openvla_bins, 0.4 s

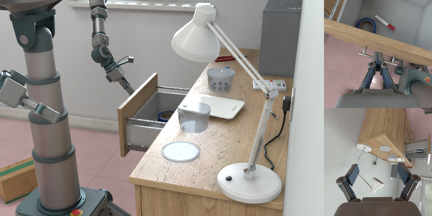R -260 17 929, 70 48 52, -52 -14 84, 96. L -142 -75 1823, 59 75 31, -5 41 -91, 0. Camera 848, -2 -91 -41

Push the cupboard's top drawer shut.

128 128 128 128 128 128 255 135 129 126 128 128 128 0
